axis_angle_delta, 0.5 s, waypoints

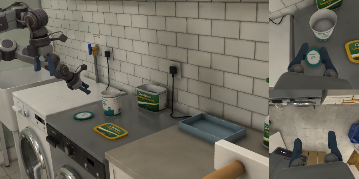R 413 -94 404, 3 10 -99, 59 -80 -7, 72. L 593 402 163, 66 32 -68, 4 -92 -40, 31. Base. Camera 444 -1281 678, 22 93 -30, 97 -25 -6

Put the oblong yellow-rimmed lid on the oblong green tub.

right position: 0.0 0.0 0.0
left position: 3.0 -10.1 -3.4; rotation: 0.61 0.01 -0.79 36.7
base: 0.0 0.0 0.0
